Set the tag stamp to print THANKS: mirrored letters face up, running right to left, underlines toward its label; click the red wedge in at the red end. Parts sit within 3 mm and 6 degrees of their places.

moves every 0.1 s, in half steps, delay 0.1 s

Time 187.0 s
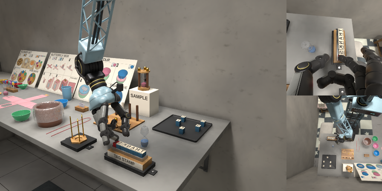C516 R479586422542581460439493421026t500473676i530591678m500522676r470475619e473438387

R500502500
Rm500504503
Rm500505503
Rm500505503
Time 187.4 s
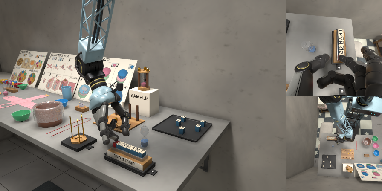C516 R479585422542581460439493421028t500473676i530591678m500524678r470475619e473437388

Rm500506503
hold
R501504497m500507502
R501496497m500507501
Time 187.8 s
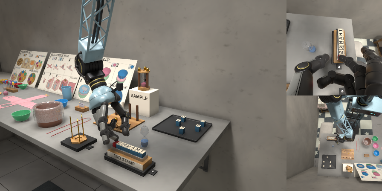C516 R479585422542581460439493421028t500473676i530591678m500524679r470475619e473437387

R498480497m500506500
R492460495m500501498
R485440495m500496498e462428477
R480428494m500495499e451416475
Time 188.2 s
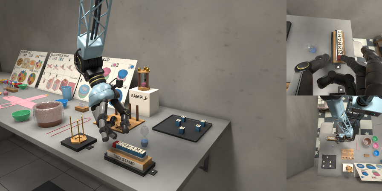C516 R478581421542582461439494421034t500473676i530591678m500530679r470475619e470432386

R475420490e441408474
R469420489e432404475
R465428489e433412477
R467442490e439426482
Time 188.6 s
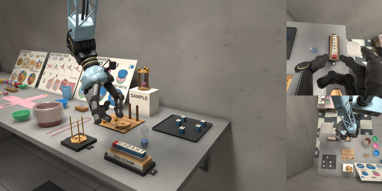C516 R473565420543582461439494421029t500473676i530591678m500525678r470475619e461417381

R476458492
R484472494
R490486495498500501500
hold
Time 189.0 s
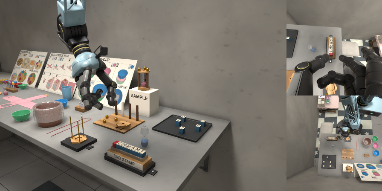C516 R468554418543582461439494421029t500473676i530591678m500525678r470475619e453407379

R497502499
R501502502
hold
R506510501
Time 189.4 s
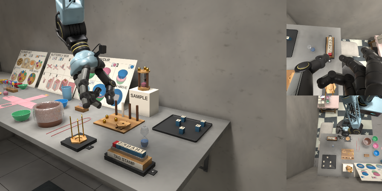C516 R467554418542582461439494421029t500473676i530591678m500525678r470475619e452406379

R512526504
R524546508
R534566512e541550509
R539582513e550564511
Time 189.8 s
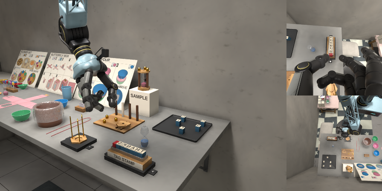C516 R470558418542582461439493421029t500473676i530591678m500525678r470475619e456410381

R537588514e549570514
R532584513e540562515
R523572509e531550511
R514556503
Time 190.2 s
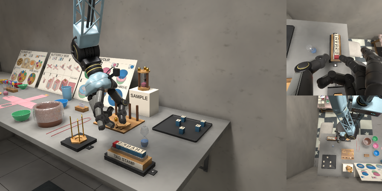C516 R477575421542582460439493421029t500473676i530591678m500525678r470475619e467427384

R506538501
R503526501
R499516503
hold
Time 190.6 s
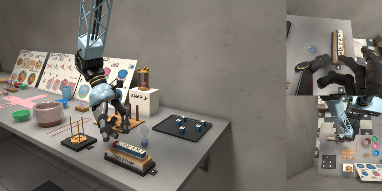C516 R479583421542582460439493421029t500473676i530591678m500525678r470475619e472435387

R500502500
hold
hold
hold
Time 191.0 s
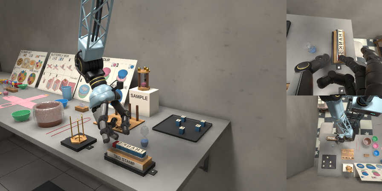C516 R479584422542582460439494421029t500473676i530591678m500525678r470475619e472435387

R500504500
R500510500
R500514500
R500516500
R500514500
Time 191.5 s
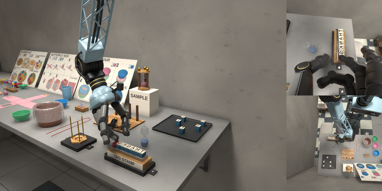C516 R479585422542582461439494421028t500473676i530591678m500524678r470475619e473436387

R499516498m500501501
R500520500m500502502
R500524500
R500502500500500500500m500501503
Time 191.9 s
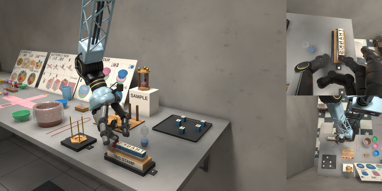C516 R479586421542581459439493421027t500473676i530591678m500523676r470475619e473437388

R500502500503500501500m500500503
Rm500502503
Rm500503502
Rm500506502
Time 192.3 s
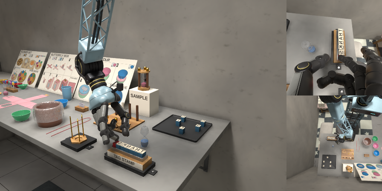C516 R479585422542581460439493421026t500473676i530591678m500522678r470475619e473436388

Rm500508502
Rm500510501
Rm500511501
R498508494m500510500
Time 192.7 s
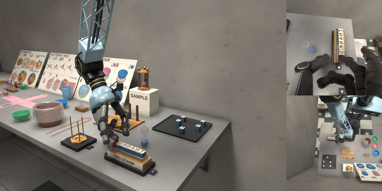C516 R479585422542581460439493421029t500473676i530591678m500525678r470475619e473436388

hold
R496508493m500507502
R497508495m500504503
R497510495m500498503
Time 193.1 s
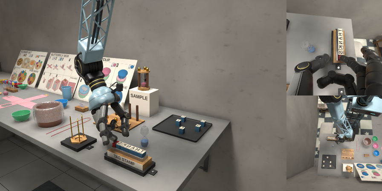C516 R479586421542581460439493421032t500473676i530591678m500528677r470475619e473436388

Rm500493502
Rm500492502
Rm500492501
hold
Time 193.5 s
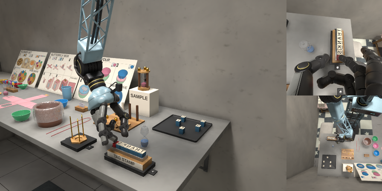C516 R478585420542581459439492421027t500473676i530591678m500523679r470475619e473436388

R503510501504500500500m500495499
R503504501m500497498
R502492499m500501497
R496470498m500505498
R488446496m500505500e465434479
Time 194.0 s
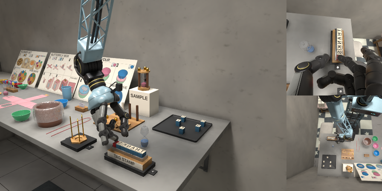C516 R478585421542582460439493421024t500473676i530591678m500520678r470475619e472435387

R482430495m500502501e453418475
R476424492e443410475
R472420490e434406476
R466422488e430406476
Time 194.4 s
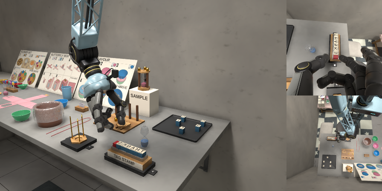C516 R475571419542582461439494421029t500473676i530591678m500525678r470475619e465422383

R469436489e435418480
R472452490e443434485
R480468494e455450489
R485480495e466464491
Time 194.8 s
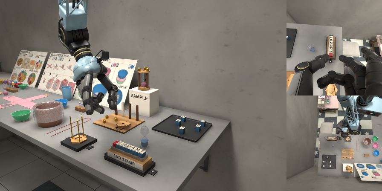C516 R468556417543582461439494421028t500473676i530591678m500525678r470475619e453407379

R492490498
hold
hold
hold
